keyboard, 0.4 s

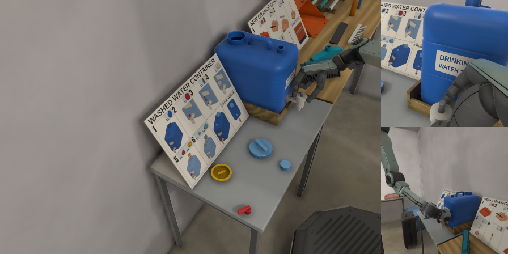R 362 840 953, -39 85 -36, -85 -18 50, 22, tips 20 27 149, 20 83 150, 8 52 90, -14 49 79. Camera 935, -7 71 70, 99 10 0

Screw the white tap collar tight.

> d1 s1 k4 e10 j3 x18 thumb 2 27 -7 index 4 -23 -8 middle 1 0 -4 ring 0 0 -3
